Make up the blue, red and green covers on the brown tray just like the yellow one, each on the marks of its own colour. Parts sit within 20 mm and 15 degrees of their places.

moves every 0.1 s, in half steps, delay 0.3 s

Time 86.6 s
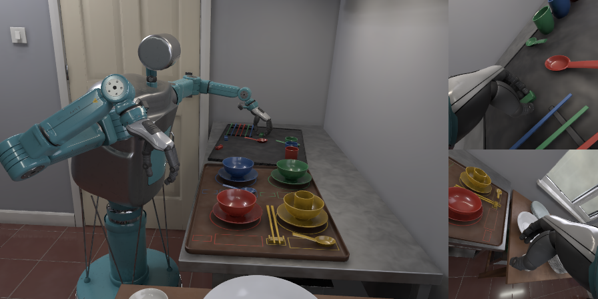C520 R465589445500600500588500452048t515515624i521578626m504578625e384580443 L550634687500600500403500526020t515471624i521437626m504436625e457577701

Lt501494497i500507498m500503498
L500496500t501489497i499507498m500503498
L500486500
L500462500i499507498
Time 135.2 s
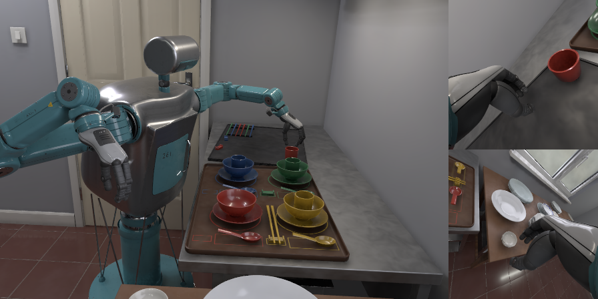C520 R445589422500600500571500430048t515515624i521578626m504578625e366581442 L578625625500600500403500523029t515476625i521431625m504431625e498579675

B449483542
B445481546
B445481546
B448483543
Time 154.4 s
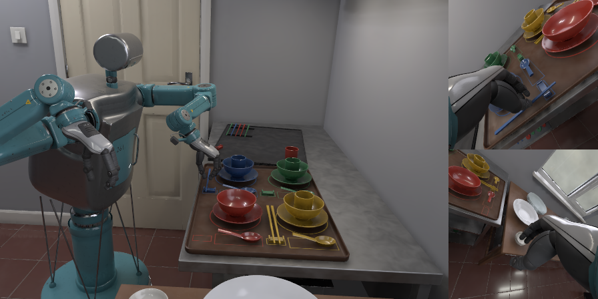C520 R432589435500600500588500452048t515515624i521578626m504578625e351581433 L490626534500600497400500503008t515465624i521442625m504442625e481570608

L529490606502502500500e485496612
L529498606502502500500e477502614
L529500608502502500500e467506614
L529500610502502500500e457510612
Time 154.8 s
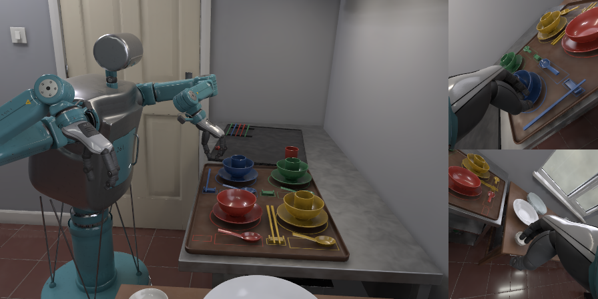C520 R432589435500600500588500452048t515515624i521578626m504578625e351581433 L494614551500600497400500504012t515467624i521440625m504440625e481564626

L529500610502502500500e449512606
L529502608502502502500e443514598
L529502608500502502500e435514590
L529500608500502500500
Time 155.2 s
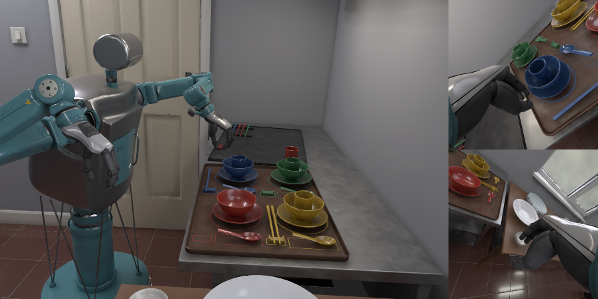C520 R432589435500600500588500452048t515515624i521578626m504578625e351581433 L500614574500600498400501506013t515467624i521440625m504440625e474566651

L527500608
L529500608502502500500
L529500608
L529500608502502500500
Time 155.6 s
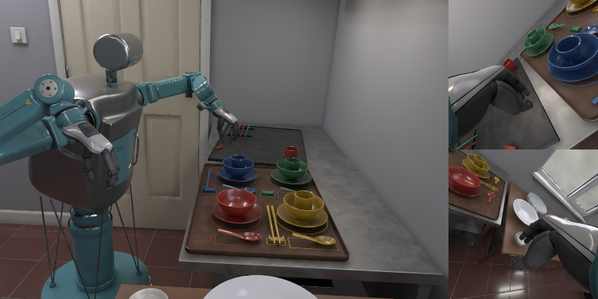C520 R432589435500600500588500452048t515515624i521578626m504578625e351581433 L506614597500600498400500508013t515467624i521440625m504440625e460569671

L529500608
L529500608500504500500
L529500610
L529500610502502498500
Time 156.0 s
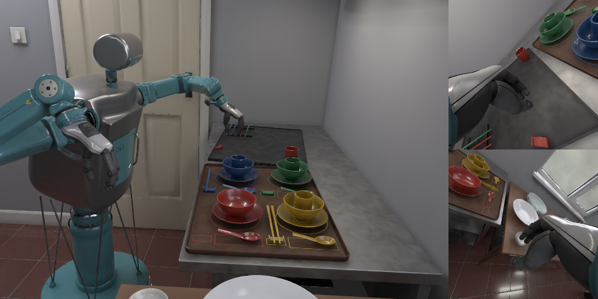C520 R432589435500600500588500452048t515515624i521578626m504578625e351581433 L512614621499600499400500509013t515467624i521440625m504440625e445573683

L529500608502502498500
L529502608
L529504608502502500500
L529508608502502500500
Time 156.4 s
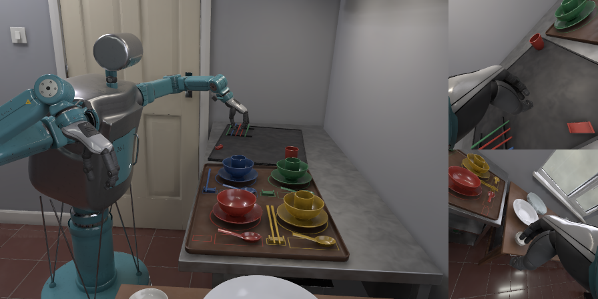C520 R432589435500600500588500452048t515515624i521578626m504578625e351581433 L518614644500600499401500511013t515467624i521440625m504440625e435575688

L529514606502502500500
L529522602
L527532598502502498500e518498496
L521542580502504498500
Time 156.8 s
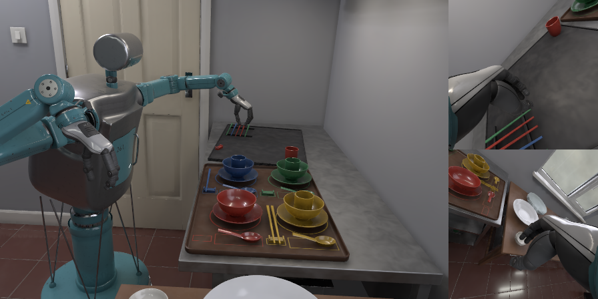C520 R432589435500600500588500452048t515515624i521578626m504578625e351581433 L524615667499600499401500513013t515467624i521440625m504440625e432575689

L514548554
L506544528
L502522512
hold
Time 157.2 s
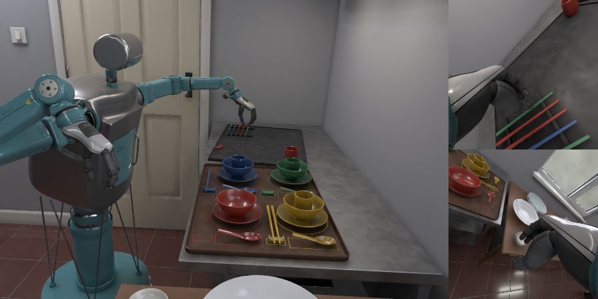C520 R432589435500600500588500452048t515515624i521578626m504578625e351581433 L530621687500600499401500515013t515467624i521440625m504440625e435576688

hold
hold
L500514496
L500526494
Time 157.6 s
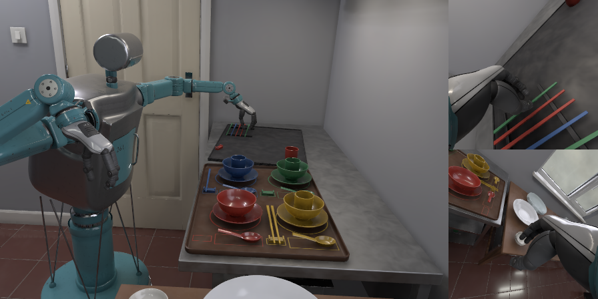C520 R432589435500600500588500452048t515515624i521578626m504578625e351581433 L531627691500600500401500515013t515467624i521440625m504440625e436577688

L500528496
L500522500t500497500i500502500m501503500
L500514500t500495500i500504500m501505500
L500508500i500504500
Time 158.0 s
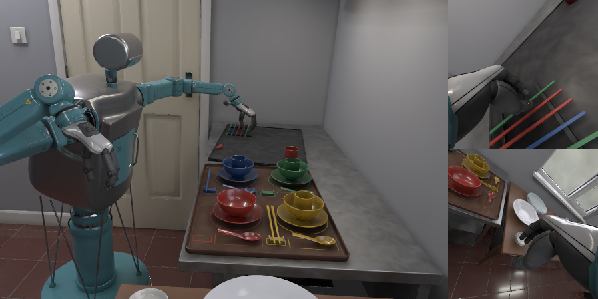C520 R432589435500600500588500452048t515515624i521578626m504578625e351581433 L531631690500600500401500515013t515467624i521440625m504440625e436577688

Lt500496500i500505500m500505500
Lt500496500i500505500m500505500
Lt500501500i500505500m499500500
Lt500497499i500501499m500501499
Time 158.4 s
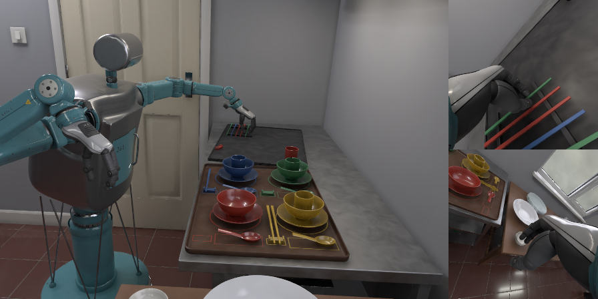C520 R432589435500600500588500452048t515515624i521578626m504578625e351581433 L531633690500600500401500515004t515463624i521443625m504444625e437578688

L500496500t501493497i500503498
L500486500t501488496i500504497m500503498
L500464500i500506498
L500450500m500504498
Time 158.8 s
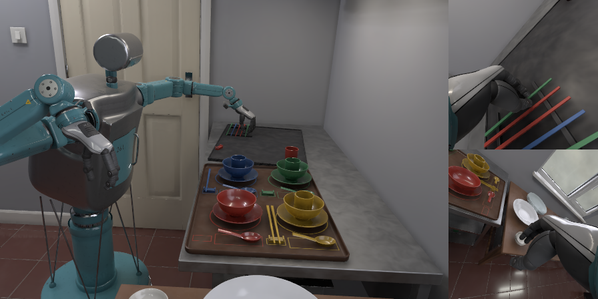C520 R432589435500600500588500452048t515515624i521578626m504578625e351581433 L531633690500600500401500515003t515463625i521446625m504445625e437578688

L500462500
hold
L500498500
hold
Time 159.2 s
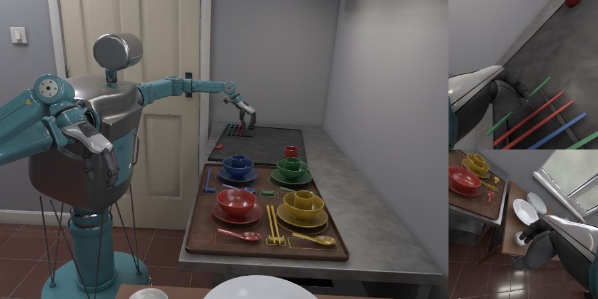C520 R432589435500600500588500452048t515515624i521578626m504578625e351581433 L531626690501600500401500515001t516461624i521446625m504445625e436577688

hold
L502480478
L504460454500498500500
L505460424
L505472404500498502500
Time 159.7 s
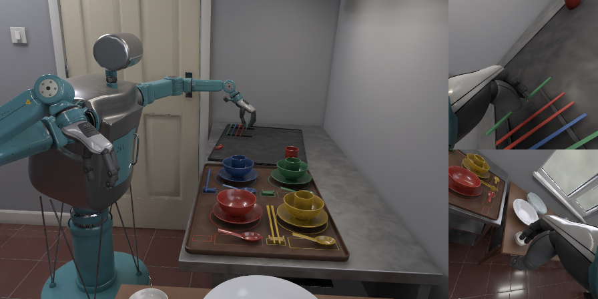C520 R432589435500600500588500452048t515515624i521578626m504578625e351581433 L531623689500600500401500515001t515461624i521446625m504445625e436576688

L505482392498498502500
L505488390498498500500e524490490
L505494390498498500500e530484486
L507496390
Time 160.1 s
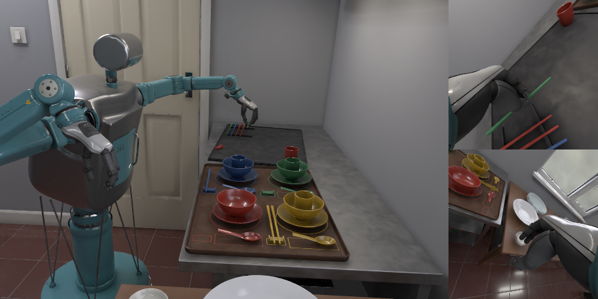C520 R432589435500600500588500452048t515515624i521578626m504578625e351581433 L532617673500600500401500513001t516461624i521446625m504446625e437575687

L507498390498498500500
L505500390
L505500390500496500500
L505500390
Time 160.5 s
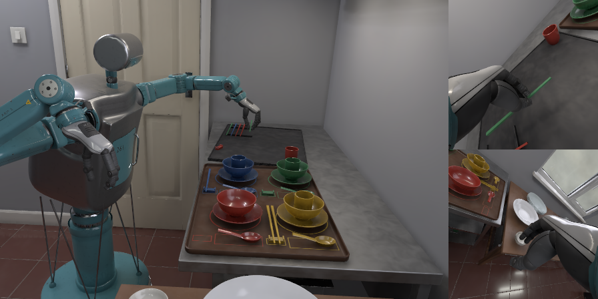C520 R432589435500600500588500452048t515515624i521578626m504578625e351581433 L533616649500600499401500512001t515461624i521446625m504446625e443573684

L505500392498498500500
L505500392498498500500e554484450
L507500390
L507498390500498500500
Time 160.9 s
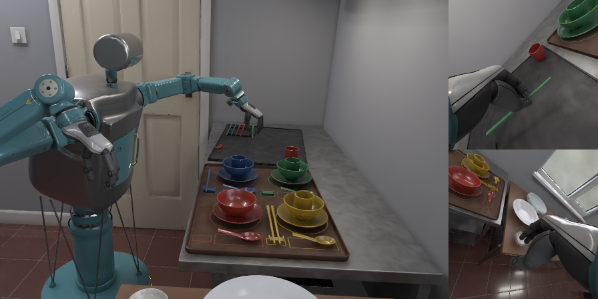C520 R432589435500600500588500452048t515515624i521578626m504578625e351581433 L534616626500600499401500510001t516461624i521446625m504446625e453572677

L505502390
L505500392498498500500
L505498390498496500500e547490420
L507500390e543490414
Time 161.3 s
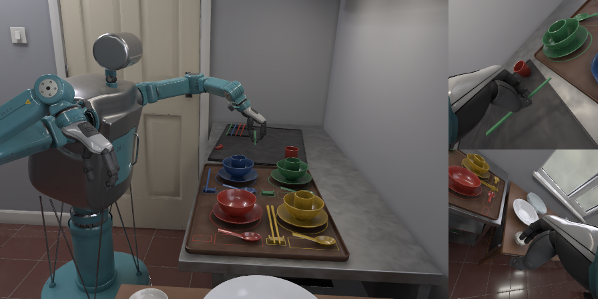C520 R432589435500600500588500452048t515515624i521578626m504578625e351580433 L536616602499600499400499508001t515461624i521446625m504446625e465569665

L507500390500498498500e537492410
L505498392e531496406
L505498392498498500500e525498402
L507500390498498500500e519500396
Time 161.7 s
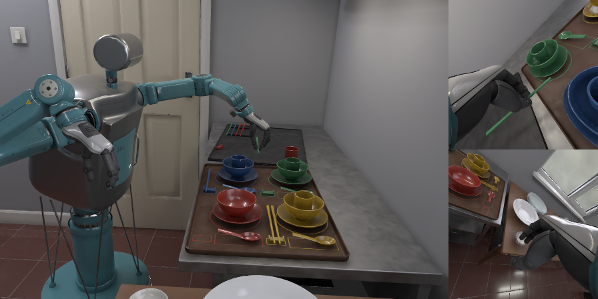C520 R432589435500600500588500452048t515515624i521578626m504578625e351581433 L537616579499600498400499506001t515461624i521446625m504446625e475568648

L505504390e513502392
L505508392500498498500e505506388
L505526398498496498500e497516394
L505544408
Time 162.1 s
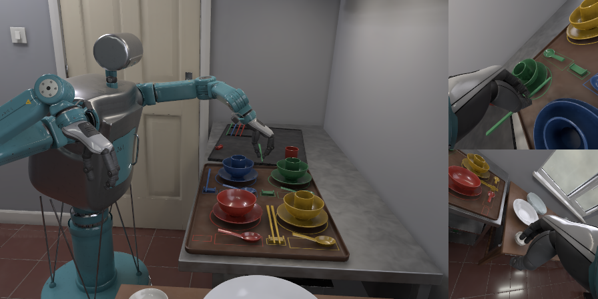C520 R432589435500600500588500452048t515515624i521578626m504578625e351581433 L538616555499600498400499505001t516461624i521446625m504446625e481567627

L504562436
L502572466500498500500
L502564488
L500546496
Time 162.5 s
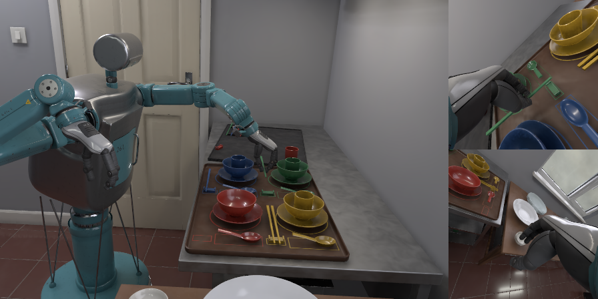C520 R432589435500600500588500452048t515515624i521578626m504578625e351581433 L539622535500600497400500503001t516461624i521446625m504446625e481570604

L500524500
Lt501491497i499507497
hold
hold
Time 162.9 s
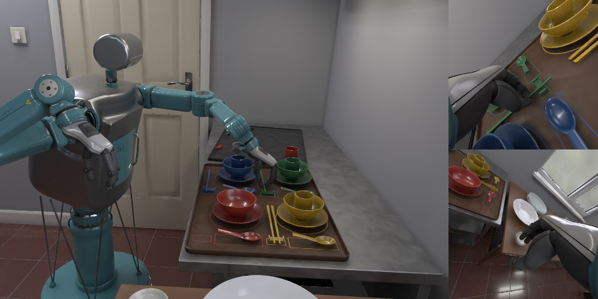C520 R432589435500600500588500452048t515515624i521578626m504578625e351581433 L539634532499600497400499502001t516461624i521446625m504446625e480578598

Lt500495499i500503499m500502499
Lt500499500i501500500m500499500
Lt500501500i500499500
Lt500501500i500498500m500498500
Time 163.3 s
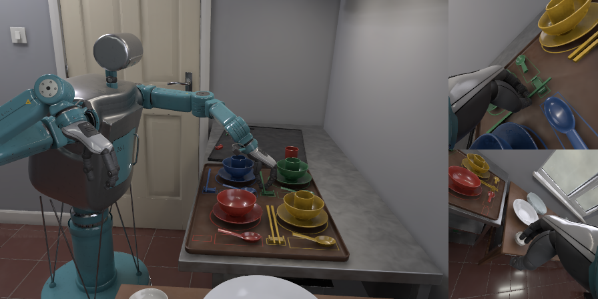C520 R432589435500600500588500452048t515515624i521578626m504578625e351581433 L539635532500600497400500502001t515462624i521446625m504446625e480579598

Lt500501500
Li500499500
hold
hold
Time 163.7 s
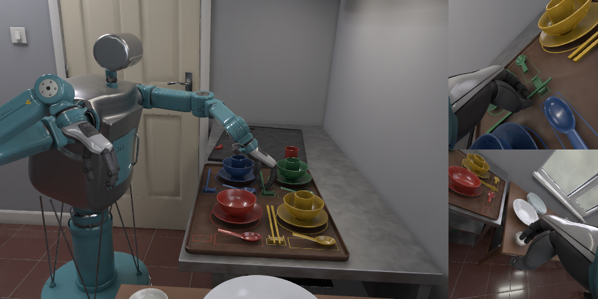C520 R432589435500600500588500452048t515515624i521578626m504578625e351581433 L539634532500600497400500502004t515464624i521444625m504444625e480579598

L500484500i500498500m500499500
L500452502500502500500t500501500
L496422512500506500500t500505500i500494500m500494500e504454524
L488406528500510500500t500511500i500490500m500489500e508442544
L478410550502512500500i500490500
L468424570502512500500t500507500m500493500
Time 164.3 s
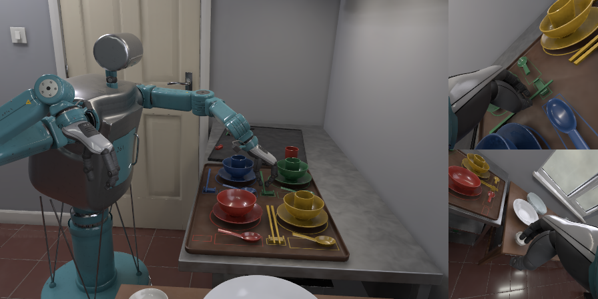C520 R432589435500600500588500452048t515515624i521578626m504578625e351581433 L540630532500600497400500503006t515464624i521442625m504443625e480576599

L463442586500512500500
L459460598500514502500
L455474602502514502500e483484618
L455484604502512502500e473488616
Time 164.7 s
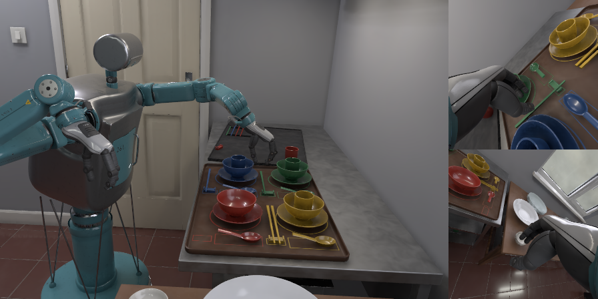C520 R432589435500600500588500452048t515515624i521578626m504578625e351581433 L535612542500600498401501511027t515474624i521432625m504432625e481565613

L453492606502512502500e465498614
L455498606502512502500e457506612
L455502606502512502500e449514608
L455502606500514502500e439518604
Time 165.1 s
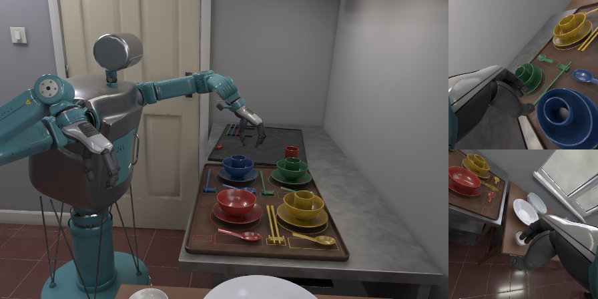C520 R432589435500600500588500452048t515515624i521578626m504578625e351581433 L526605563500600498402501520029t515475624i521431625m504431625e478562638

L455502606500514502500e429514598
L453504606502512502500
L455508604502512500500
L455514604502512500500
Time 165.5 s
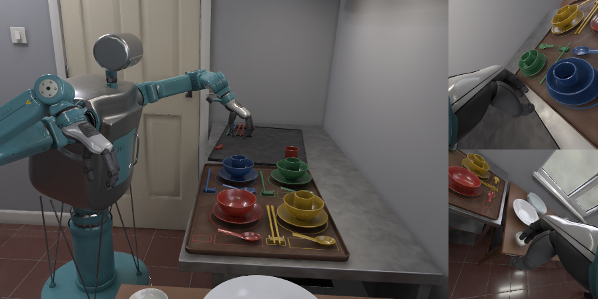C520 R432589435500600500588500452048t515515624i521578626m504578625e351581433 L516605585500600498404501529029t515475624i521431625m504431625e467564662

L457522602500512502500
L457532600500512502500
L461550590502512500500
L467568576502512500500
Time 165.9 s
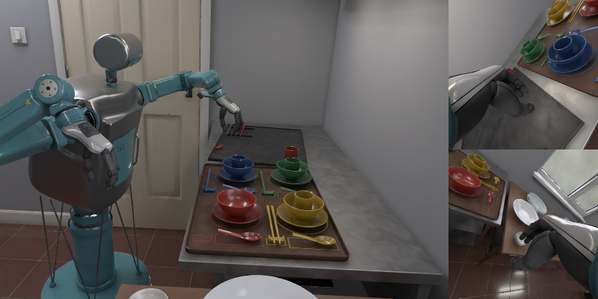C520 R432589435500600500588500452048t515515624i521578626m504578625e351581433 L507606608501600499407501538029t515475624i521431625m504431625e448569681

L476574554502512502500
L486572532502510502500
L496554514500506500500
L498526504
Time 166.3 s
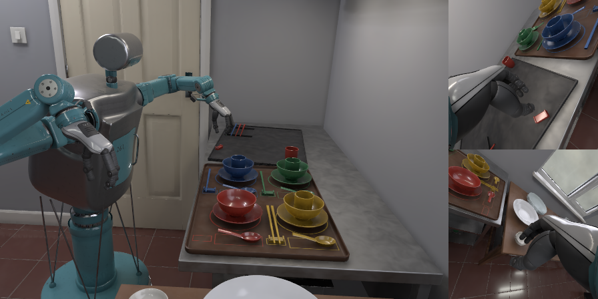C520 R432589435500600500588500452048t515515624i521578626m504578625e351581433 L498616627501600500411501546029t515475624i521431625m504431625e427576691

hold
hold
hold
L502514500
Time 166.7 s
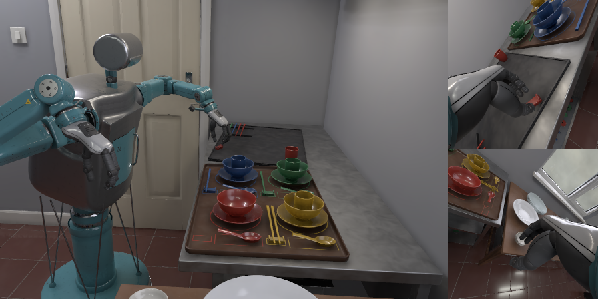C520 R432589435500600500588500452048t515515624i521578626m504578625e351581433 L496627631500600500414500551029t515475624i521431625m504431625e422577692

L504530500
L502532500
L500526500t500496500i500502500m500502500
L500516500t500491500i500508500m500508500
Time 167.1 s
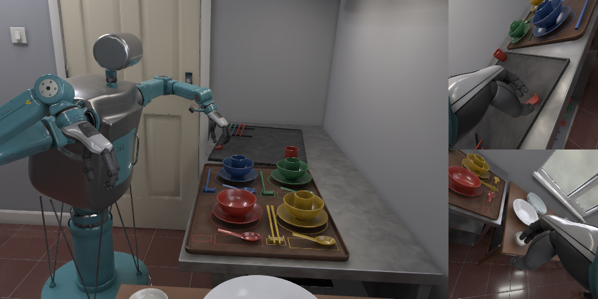C520 R432589435500600500588500452048t515515624i521578626m504578625e351581433 L496629631500600500414500550029t515475624i521431625m504431625e422577692

Lt500489500i500511500m500511500
Lt500494499i500502500m501500500
L502512500t501488497i499504498m501501499
Lt501488497i499504498m500501499
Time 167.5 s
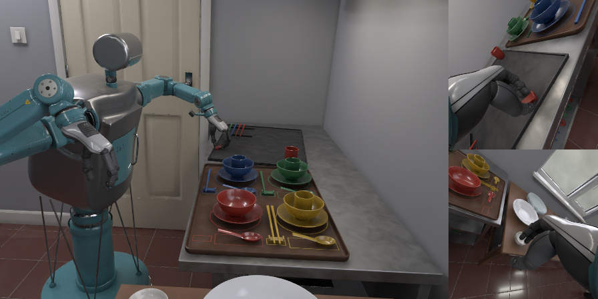C520 R432589435500600500588500452048t515515624i521578626m504578625e351581433 L497633631500600500414500550023t515473625i522436625m504435625e422578692

L500506500t501489498
L500496500t501489498i500506499m500504500
L500488500t501489497i500507498m500504499
L500466500
